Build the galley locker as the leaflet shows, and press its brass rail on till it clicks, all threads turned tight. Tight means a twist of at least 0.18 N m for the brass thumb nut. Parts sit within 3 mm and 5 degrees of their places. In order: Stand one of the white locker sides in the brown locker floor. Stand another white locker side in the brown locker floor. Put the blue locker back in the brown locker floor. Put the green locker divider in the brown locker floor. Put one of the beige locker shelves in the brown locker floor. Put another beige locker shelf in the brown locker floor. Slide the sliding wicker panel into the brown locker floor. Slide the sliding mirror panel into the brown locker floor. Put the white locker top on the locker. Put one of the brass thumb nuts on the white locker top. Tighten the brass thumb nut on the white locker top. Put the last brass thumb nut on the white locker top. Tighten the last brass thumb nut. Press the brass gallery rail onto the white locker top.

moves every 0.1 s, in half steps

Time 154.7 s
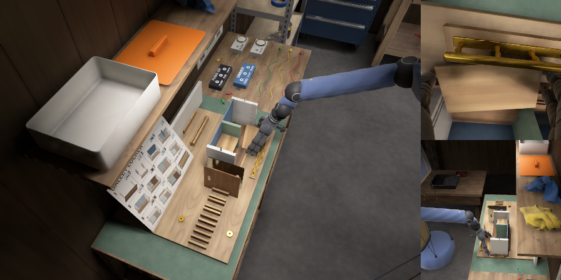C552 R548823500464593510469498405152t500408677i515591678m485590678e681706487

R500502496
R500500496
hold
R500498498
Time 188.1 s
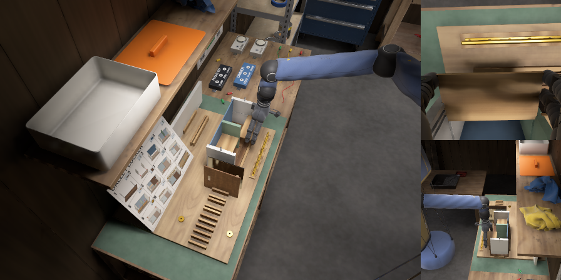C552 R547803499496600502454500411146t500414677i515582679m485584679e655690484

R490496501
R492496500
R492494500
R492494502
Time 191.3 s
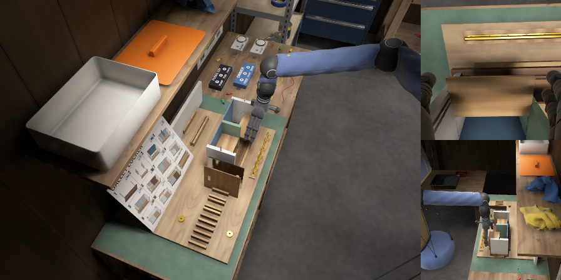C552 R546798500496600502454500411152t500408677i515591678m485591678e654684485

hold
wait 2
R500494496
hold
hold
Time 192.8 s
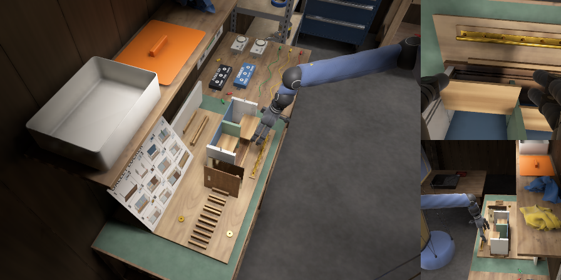C552 R550799492473595514464504407118t500428677i515570678m485568678e677686489

R510512466515488527500t500500501i500495500m500497500
R504516466513488527500t500499500i500497500m500498500
R500522468513488525500t500502500
R498522468513488525500t500511501i500493501m500494501
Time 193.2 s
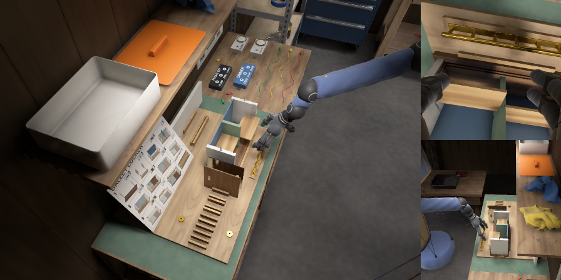C552 R550802486456587521471508405115t500429677i515566678m485567678e689690490

R497520472513490523500t500502500i500498500m500499500e540520498
R499518476511490521500t500506500i500495500m500494500e532514498
R499512482507492514500t500497499i500504499m500502499e524510499
R501508488505496510500
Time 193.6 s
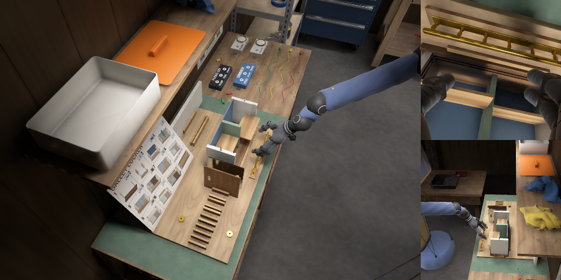C552 R549806481444579524476512404105t500435677i515562678m485563678e695693490

R500502492504498508500i500504500
R500500494502498504500m500502500
hold
hold
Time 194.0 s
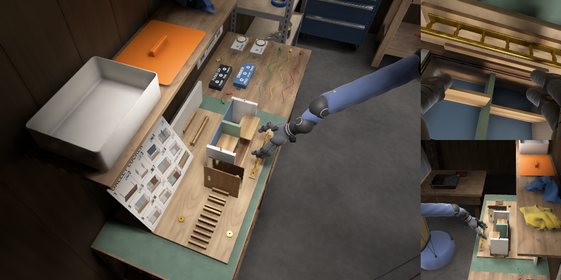C552 R549807481441577524476512404112t500432677i515567678m485566678e697694489

hold
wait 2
R494498502
R486498505
R478498507
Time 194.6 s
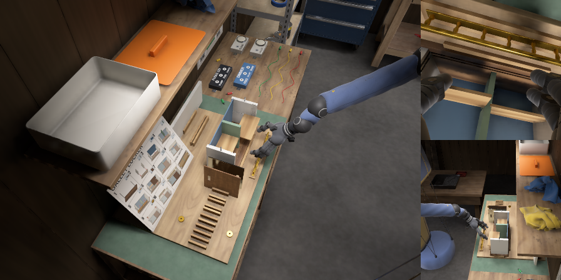C552 R547807482441577524477512404112t500432677i515567678m485566678e696694489

R476498507
R476496507
R474496507
R472496509
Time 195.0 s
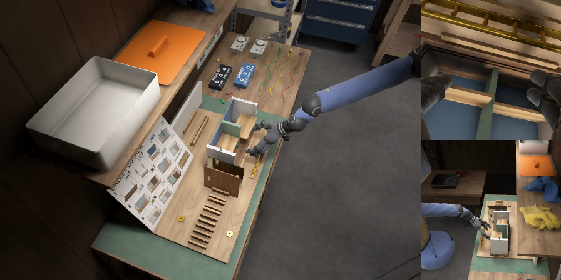C552 R541807484441577524477512404112t500432677i515567678m485566678e691695489

R472496509
R474496509
R474496509
R476496507
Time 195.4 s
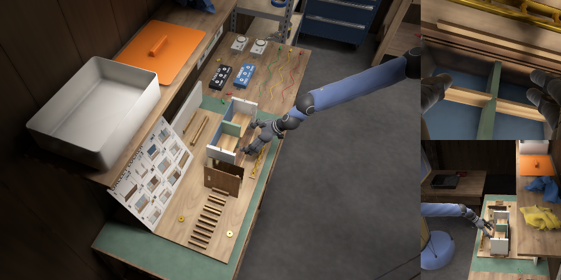C552 R535807486441577524477512404112t500432677i515567678m485566678e686696489

R480496507
R488496501
hold
hold
hold
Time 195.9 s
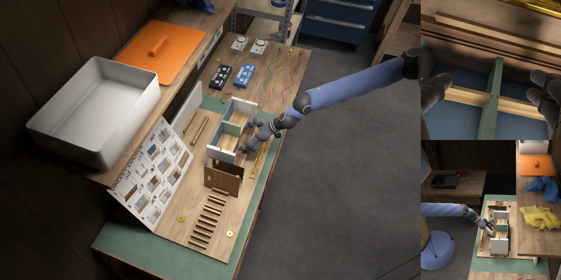C552 R533807487441577524476512404112t500432677i515567678m485566678e684697489

R520486491500500498500t500510500i500492500m500492500e510490503
R539472482498500498500t500513500i500488500m500488500e530480506
R560456471496502496500i500488500m500488500e546476506
R566444463496504494500i500488500m500488500e548472506
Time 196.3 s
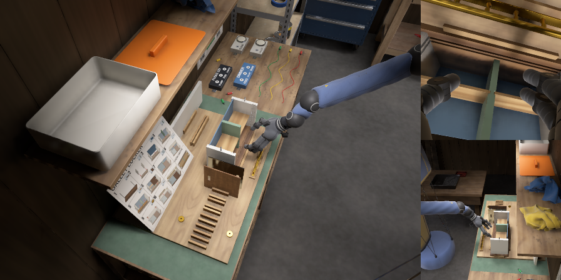C552 R542801483443578524476511404088t500444677i515555678m485555678e690693490

R550432454494504492500t500503500i500488500m500488500e528468505
R527424445493504488500t500504500i500488500m500488500
R501416436489506485500t500507500i500488500m500488500
R484412429489506483500t500511500i500488500m500488500
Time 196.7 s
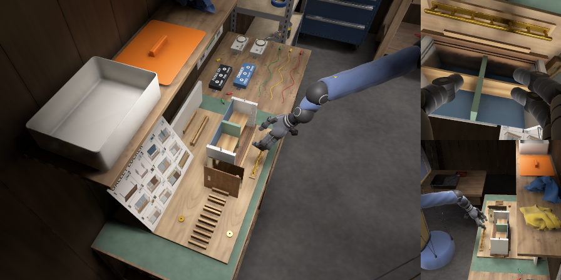C552 R547786472449584521473507404067t500450677i515540678m485540678e691687490

R474412425489506481500t500512500i500488500m500488500
R466416422489508481500t500512500i500488500m500488500e400460493
R456426418489508481500t500512500i500488500m500488500e388462488
R446440413489508481500t500512500i500488500m500488500e375464480
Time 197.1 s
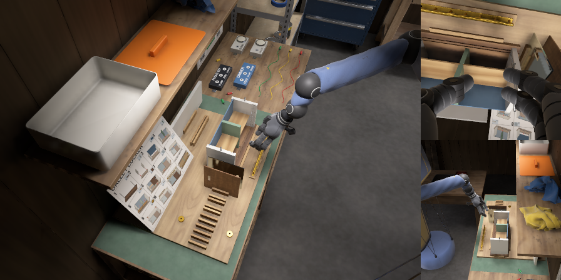C552 R539770456459590516469503405037t500465677i515525678m485525678e673679489

R434458413489506483500t500512500i500494500m500495500
R426472412491506484500t500512500i500494500m500494500e366464465
R420484412491506486500t500502499i500497499m500497499e364452455
R420494416493506488500t500505498i500492498m500492498e374438450
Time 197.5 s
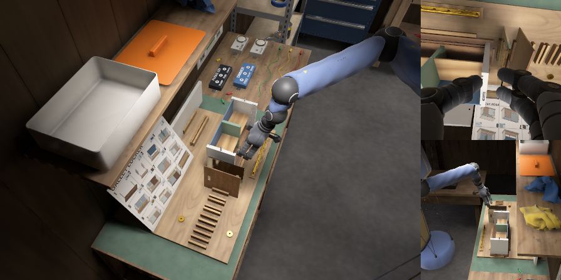C552 R523766439469595510465499406020t500476676i515518678m485518678e645671482

R426506424493504488500t500501500i500499500m500499500e386466448
R433512437495504490500t500507499i500496499m500497499e402496451
R446534453t500511497i500494498m500494498e430518462
R457548470498502498500t500499500i500501500m500501500
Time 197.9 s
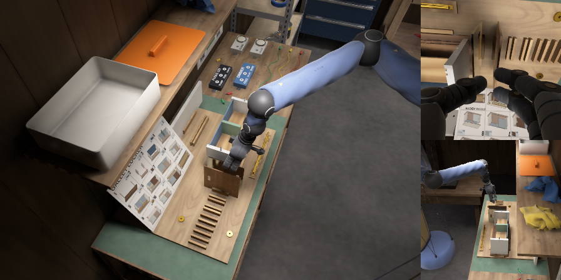C552 R510772428476597508463498407005t500485674i515512676m485513676e625667472

R471544485498500500500t500501500i500499500m500499500
R480530491t500497503i500505502m500505502
R494518494
Rt500499501m500503501
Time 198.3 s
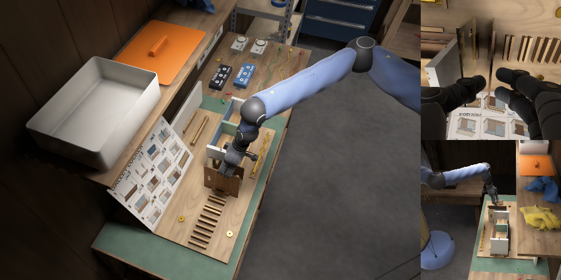C552 R506778426476597507463498407013t500481677i515517678m485517678e620672469

hold
hold
R500496498
hold
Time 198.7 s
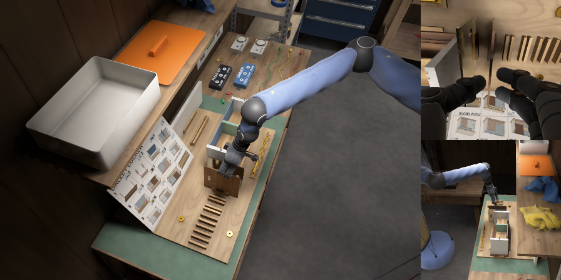C552 R506778426476597507463497407013t500481677i515517678m485517678e620672470

hold
hold
R498510498
R494526500
R490538499
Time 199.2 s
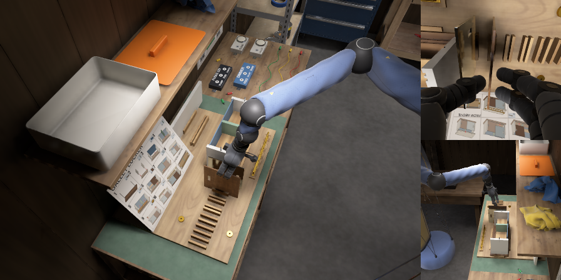C552 R506781427476597507463497407013t500481677i515517678m485517678e619673469

R490538499
R492532500
R494522500500502502500
R498510498
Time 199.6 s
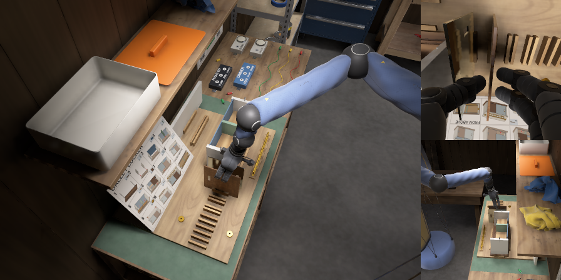C552 R504788427476597507462497407013t500481677i515517678m485517678e618678468

hold
hold
hold
Rt500504500i500496500m500496500
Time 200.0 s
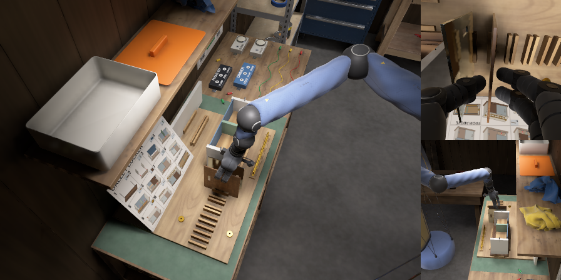C552 R504789427475597507462497408013t500482677i515517678m485517678e618678468

Rt500505500i500495500m500495500
Rt500505500i500495500m500495500
Rt500505500i500495500m500495500
Rt500505500i500495500m500495500
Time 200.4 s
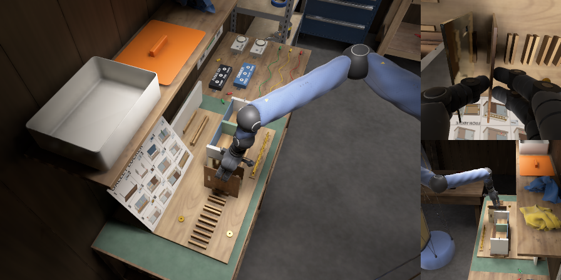C552 R504789427475597507462497408002t500487677i515512679m485512678e618678468

Rt500501500i500498500m500495500
Rt500505497i500495498m500496498
Rt500516492i500488494m500489494
Rt500525486i500481490m500482490
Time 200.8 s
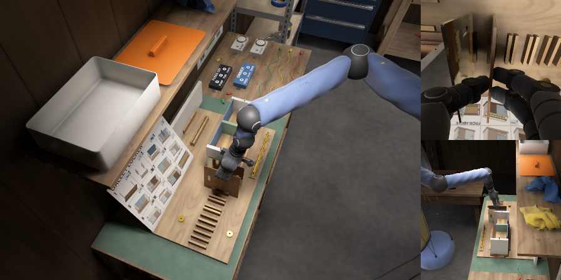C552 R504789427475597507462497408000t500489676i515510678m485510677e618678468

Rt500526485i500480490m500481490
Ri500480490m500481491
Rt500525486
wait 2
R500474498e496486498
R502448496e502470502
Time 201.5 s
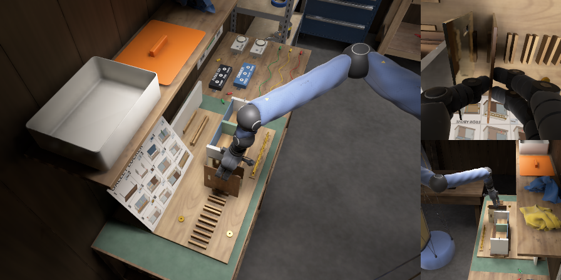C552 R503786427475597507462497408000t500489676i515509678m485510677e618677468

R510420493500502500500e504458504
R521408487500506500500
R531398482500510500500
R535390480500512500500
